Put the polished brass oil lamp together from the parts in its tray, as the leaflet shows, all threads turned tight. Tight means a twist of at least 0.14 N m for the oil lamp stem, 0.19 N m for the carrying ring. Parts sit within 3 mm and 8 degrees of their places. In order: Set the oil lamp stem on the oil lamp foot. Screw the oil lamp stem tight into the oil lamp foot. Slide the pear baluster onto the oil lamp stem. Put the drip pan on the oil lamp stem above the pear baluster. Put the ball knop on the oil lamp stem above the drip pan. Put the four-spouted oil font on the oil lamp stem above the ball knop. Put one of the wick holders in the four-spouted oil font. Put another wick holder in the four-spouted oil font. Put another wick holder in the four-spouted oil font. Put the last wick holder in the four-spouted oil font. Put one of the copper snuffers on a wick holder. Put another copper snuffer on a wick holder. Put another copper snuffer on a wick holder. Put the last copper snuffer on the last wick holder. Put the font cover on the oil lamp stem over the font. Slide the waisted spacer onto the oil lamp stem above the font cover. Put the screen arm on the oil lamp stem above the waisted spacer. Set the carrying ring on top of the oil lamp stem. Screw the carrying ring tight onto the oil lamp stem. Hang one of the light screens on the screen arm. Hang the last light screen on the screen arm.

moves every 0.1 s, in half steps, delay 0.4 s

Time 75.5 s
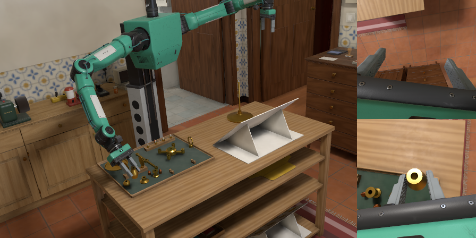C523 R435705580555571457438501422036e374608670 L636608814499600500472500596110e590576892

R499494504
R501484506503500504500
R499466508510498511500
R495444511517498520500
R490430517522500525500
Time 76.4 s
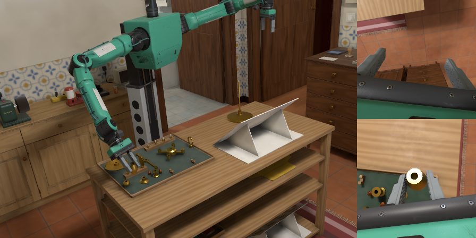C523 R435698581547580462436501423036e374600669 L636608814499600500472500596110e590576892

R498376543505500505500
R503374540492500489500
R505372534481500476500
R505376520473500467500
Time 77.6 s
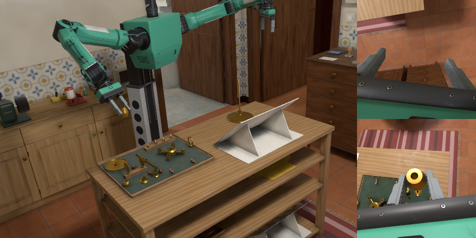C523 R434636591553571455435500424036e358561689 L636608814499600500472500596110e590576892

hold
R513496494493502493500
R528494484486504488500
R537488475482506484500
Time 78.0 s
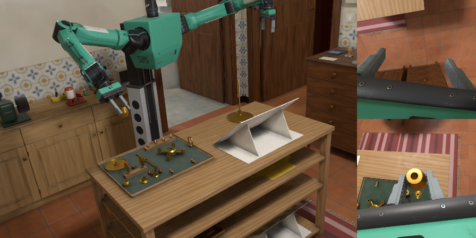C523 R434636591554571454435500424036e358562689 L636608814499600500472500596110e590576892

R540482470479508481500
R542474470473510479500
R540468470467508480500
R541464472460504485500
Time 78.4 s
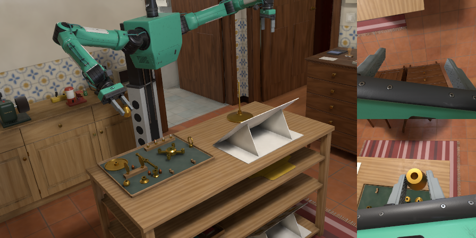C523 R438635588557564449434499425036e358564688 L636608814499600500472500596110e590576892

R545458476451498492500
R548454485445496497500
R554450497441494498500
R562446512441490498500
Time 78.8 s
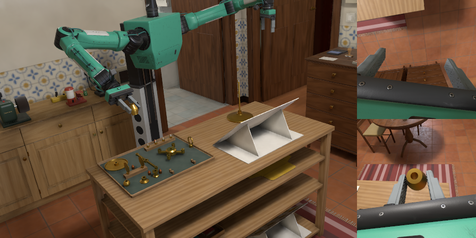C523 R447630581562544435430493429036e359569685 L636608814499600500472500596110e590576892

R568446525441486498500
R572450539441484500500
R580454552440482502500
R586466567442480506500
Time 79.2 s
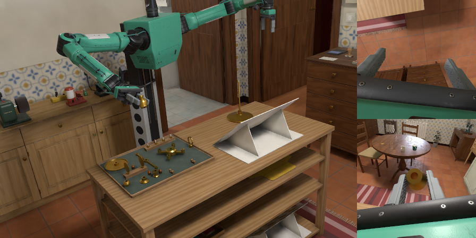C523 R458621578565513425432467435036e361576681 L636608814499600500472500596110e590576892

R591478579445478509500
R597492590446476515500
R600504598446474521500
R599510604444472522500
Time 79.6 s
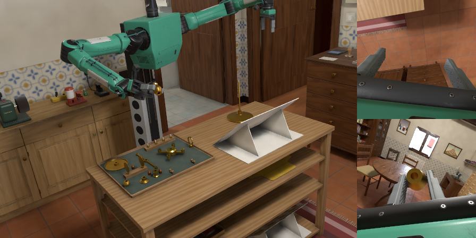C523 R475612586574483435440440447036e365583676 L636608814499600500472500596110e590576892

R598510612442472518500
R591510619439474514500
R585508624435474513500
R580508629431472509500
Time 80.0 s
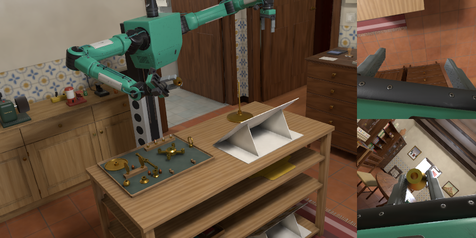C523 R496611605587472459457416466036e371591671 L636608814499600500472500596110e590576892

R574508633430472503500
R567510638427472500500e552534479
R559512641425472496500e552532481
R551514640424472490500e552534483
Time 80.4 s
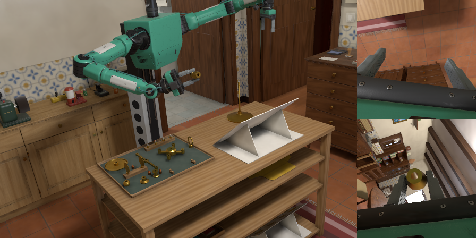C523 R515614630595469491469405502036e379600667 L636608814499600500472500596110e590576892

R543518640423472486500e554532485
R535520639421472480500e558526484
R530524635422470476500
R523526630424470472500
